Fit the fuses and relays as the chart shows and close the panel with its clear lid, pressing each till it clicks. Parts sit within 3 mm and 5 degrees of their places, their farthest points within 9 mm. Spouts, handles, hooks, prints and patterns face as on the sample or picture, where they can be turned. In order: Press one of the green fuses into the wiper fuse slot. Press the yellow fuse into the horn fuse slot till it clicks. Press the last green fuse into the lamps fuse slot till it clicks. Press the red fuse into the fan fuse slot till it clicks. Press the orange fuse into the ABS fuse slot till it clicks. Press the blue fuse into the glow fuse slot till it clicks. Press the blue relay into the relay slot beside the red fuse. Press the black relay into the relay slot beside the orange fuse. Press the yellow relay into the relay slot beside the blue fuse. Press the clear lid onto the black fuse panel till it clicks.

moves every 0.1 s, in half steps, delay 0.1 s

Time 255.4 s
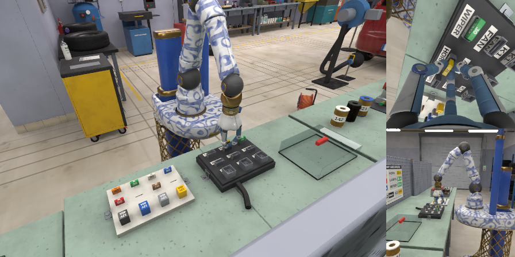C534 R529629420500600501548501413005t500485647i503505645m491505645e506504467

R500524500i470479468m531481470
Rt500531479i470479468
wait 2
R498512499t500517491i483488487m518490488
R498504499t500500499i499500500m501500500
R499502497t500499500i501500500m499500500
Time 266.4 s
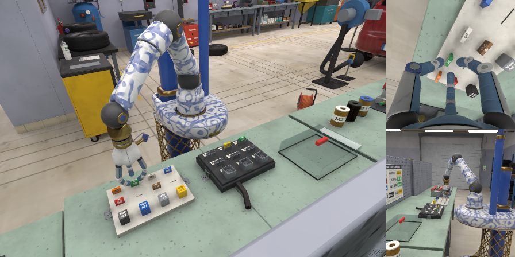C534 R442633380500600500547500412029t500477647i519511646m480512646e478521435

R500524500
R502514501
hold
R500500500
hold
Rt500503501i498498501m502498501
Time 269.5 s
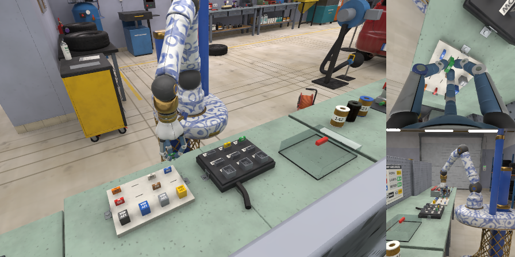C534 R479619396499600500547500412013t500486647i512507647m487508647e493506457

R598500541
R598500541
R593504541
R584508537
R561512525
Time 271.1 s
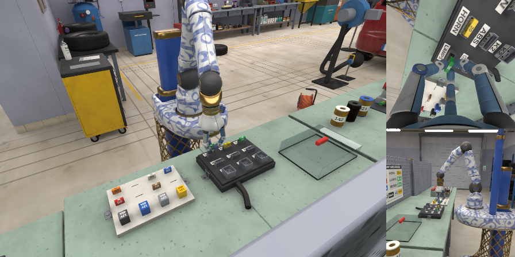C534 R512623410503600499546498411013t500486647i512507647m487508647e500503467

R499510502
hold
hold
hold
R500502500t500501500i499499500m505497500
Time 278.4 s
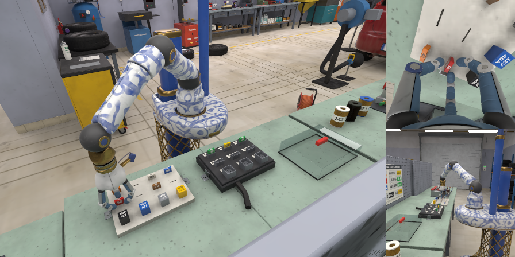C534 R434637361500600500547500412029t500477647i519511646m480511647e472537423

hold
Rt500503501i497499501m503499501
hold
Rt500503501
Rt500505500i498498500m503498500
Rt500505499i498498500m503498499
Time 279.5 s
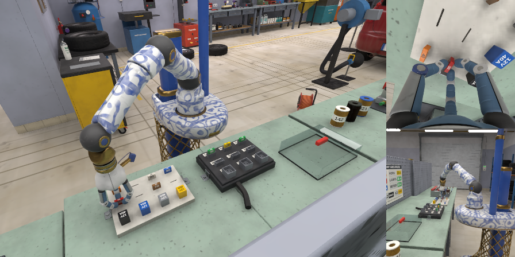C534 R434637361500600500547500412015t500485647i514508647m486508647e472537423

Rt500504498i496497499m503497499
Rt500505498m503497499
R500496500t500504499i499498500m501498500
R500482500t500503499i499497499m501498499
R502462501
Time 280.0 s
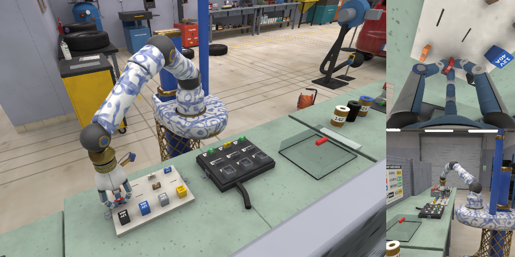C534 R434636361500600500547500412013t500486647i512508648m488508647e472537423

R511440505
R524426510
R550434524500500500500t500504498
R574454535
R589476541
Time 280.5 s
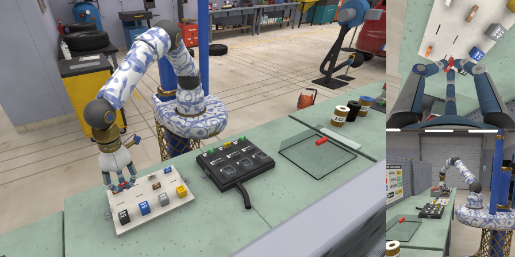C534 R443620365500600499547499412013t500486647i512507647m488508647e477527430

R593494543
R594500544
R593500543
R593500543
R594500544
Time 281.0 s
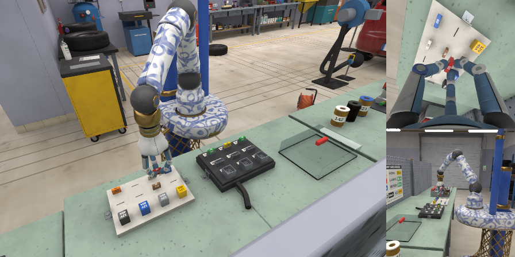C534 R468619377499600499547499412013t500486647i512507647m488508647e489515442

R594500544
R593500543
R591500542
R593498543
R594498544
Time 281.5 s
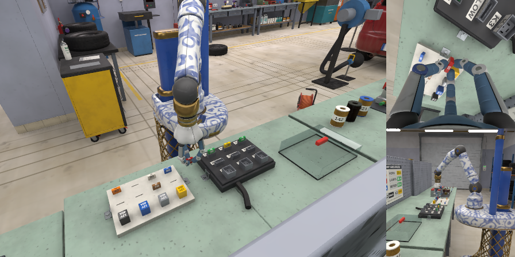C534 R494619389499600499547499412013t500486647i512507647m488508647e498508454

R593500543503500499500
R592500540
R593500541
R593500543
R594500544
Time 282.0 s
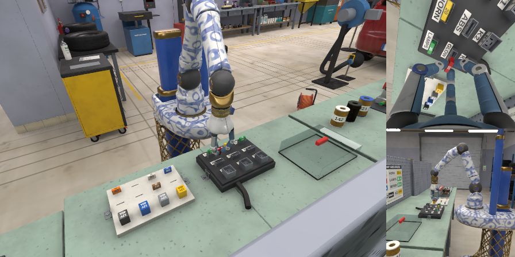C534 R521619401500600500547500412013t500486647i512507647m488508647e504505462

R591500542
R593500543
R589502541e532504512
R579506535
R557512525
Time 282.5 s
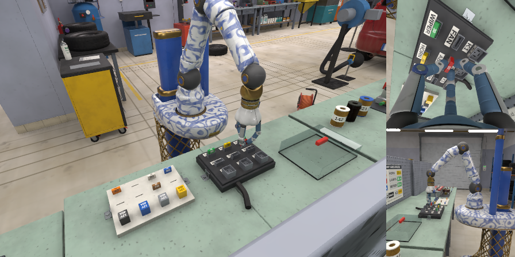C534 R544619412499600500547500412013t500486647i512507647m488508647e511506466

R533516514
R515510506
hold
hold
R498500499
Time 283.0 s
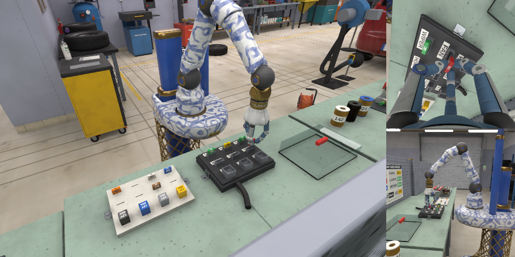C534 R553622416500600500547500412013t500486647i512507647m488508647e515507466

hold
R498500504497500497500
R499502508495500496500
R498504505497500497500
R500508500
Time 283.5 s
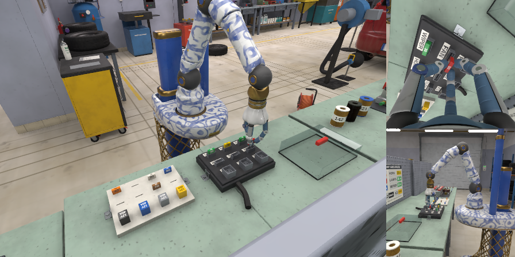C534 R553622417502600498547497412013t500486647i512507647m488508647e514506467

R500512500
R499512502
R500510500
R500510500
hold
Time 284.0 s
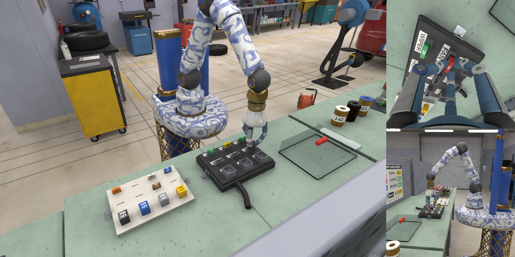C534 R553625417503600498547497412013t500486647i512507647m488508647e515507466

hold
hold
R500502500t500501500i499499500m503498500
Rm505497500
R500502500
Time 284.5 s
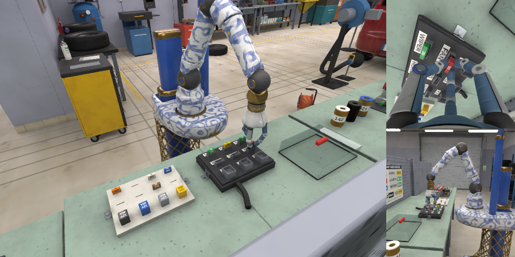C534 R553625417503600498547497412012t500485647i512507647m488508647e515507466

Rt500501499i499499499m505496499
Rm506495499
R500502500t500508496i491494495m509493494
R500508500t500521489i476486484m523485482
R500514500t500531480i466480470m533479466
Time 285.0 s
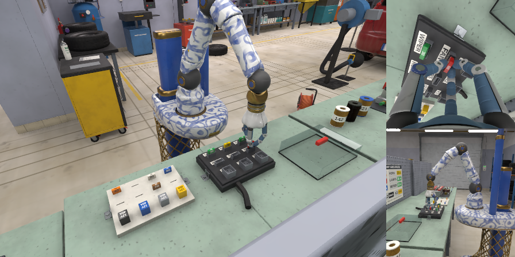C534 R553626417503600498547497412009t500485647i511506646m493506648e516507466

R500518500t500533477i467479468m533478464
R500522500i468479467
R500524500
R500528500t500530479
hold
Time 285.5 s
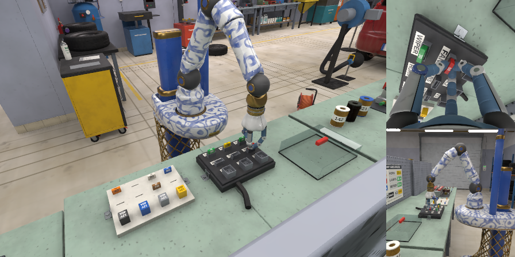C534 R553629417503600498547497412002t500488645i506506644m496506645e517508464

hold
R500512500t500524485i474483477m526482476
R500502500t500509496i490494494m510493494
R500502500t500499500i500500501m500500501
R500502500t500499500i501500500m499500500
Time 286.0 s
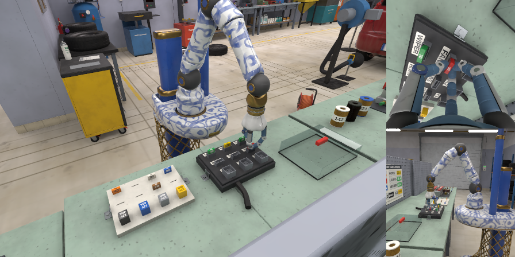C534 R553629417503600498547497412003t500487645i506506645m496506645e517508464

Rt500499499i501500499m499501499
R500500500t500499499i501501499m498501499
R501482498501500503500t500495500i506503500m493503500
R502466495505500504500t500490501i509503501m486505501
R509472484i510503501m486504501
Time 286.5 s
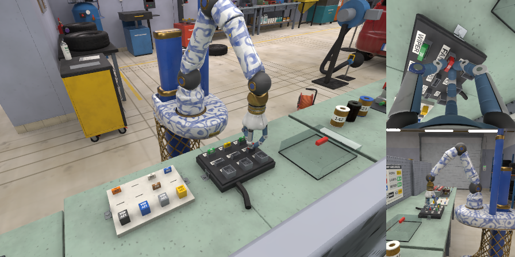C534 R553626416502600499547498412013t500482646i510509645m491509645e517508465

R514492473t500496500i507502501m491502501
R510508478t500501500i504501501
R503516493
R500524500m500500501
R500534500t500500501
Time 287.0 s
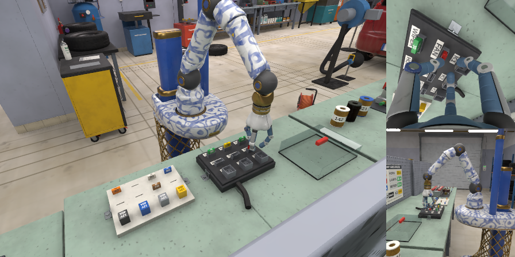C534 R555625413501600501547500412028t500478645i519511646m480511646e518509462

R502534496
Rt500496504
Rt500495506
Rt500494506
R503528493t500493507
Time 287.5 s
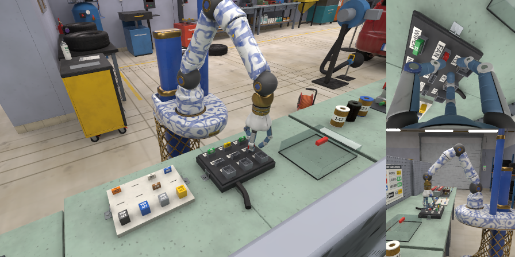C534 R554625413500600502547502412027t500481643i519511646m480512647e519510461

R503516493
R502500495t500492506
R497488497
R486476496
R457470488t500500499
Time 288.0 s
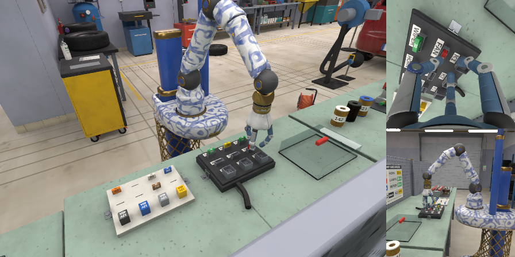C534 R554623412500600501547501412032t500473650i519511646m480512647e518509463

R427476477t500503497
R410488471t500504497
R404496471
R404498471
R402500470
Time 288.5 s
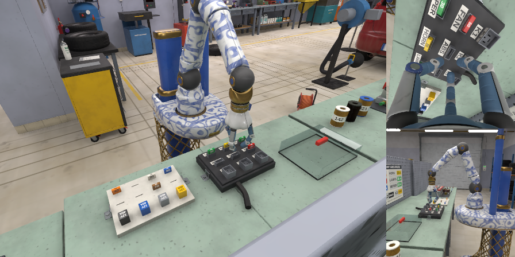C534 R532618405501600500547500412030t500477647i519511646m480512647e508506465

R404500469
R403500468
R403502468
R402502470
R404500471
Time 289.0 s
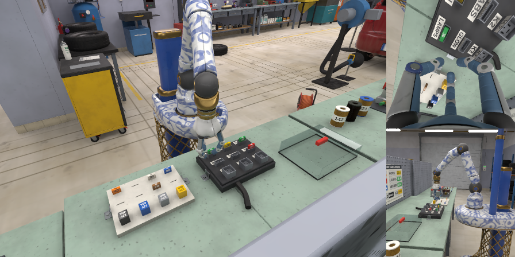C534 R505619397501600500547500412029t500477647i519511646m480512647e501505461

R404500469
R403500468
R402500470
R402500470
R404500469
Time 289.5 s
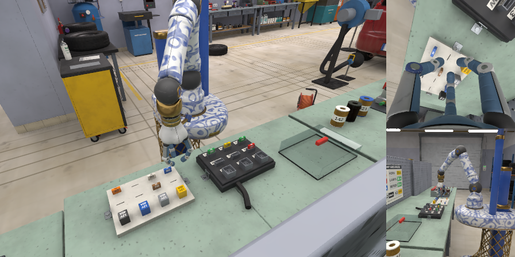C534 R477619388501600500547500412029t500477647i519511646m480512647e494508453

R403500468
R402500470
R404500471
R404502469e467530461
R403504468
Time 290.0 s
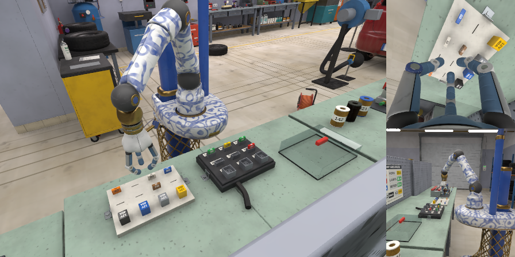C534 R453619380501600501547500412029t500477647i519511646m480512647e484515443

R406512470
R421530476
R441548481
R465548489
R486538496
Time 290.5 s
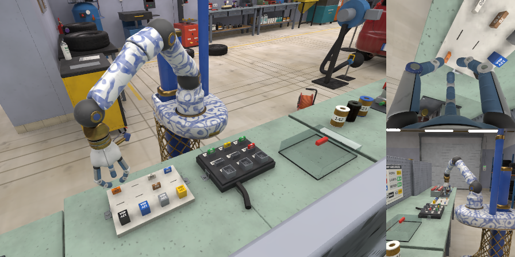C534 R429627372501600501547500412029t500477647i519511646m480512647e472526431

R498520499
hold
R502500501499500502500
hold
hold
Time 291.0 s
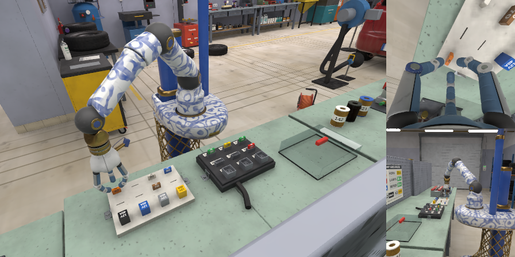C534 R428630372500600500547500412029t500477647i519511646m480512647e471529429

R500514500
R500528500499500502500
R500530500
R502524501
R500512500
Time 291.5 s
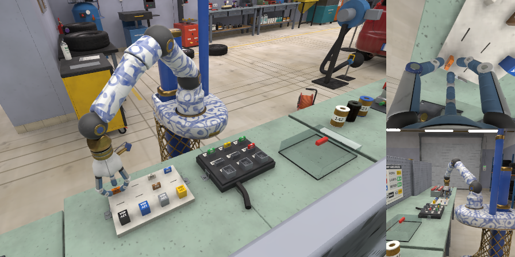C534 R428635372499600500547500412029t500477647i519511646m480512647e471530428

hold
R500500500
hold
Rt500503501i498498501m502498501
hold
Rt500503501
Rt500505499i497499500m503498500
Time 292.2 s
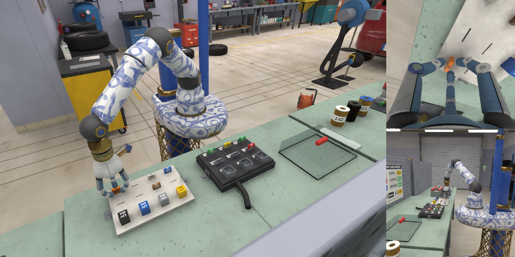C534 R428637372499600500547500412026t500479648i518510647m482510648e470531428

Rt500506499i497499500m504498500
Rt500506499i497498500m504498499
Ri496498500m504498499
Ri496498499m504498499
Rt500503499i495497499m504498499
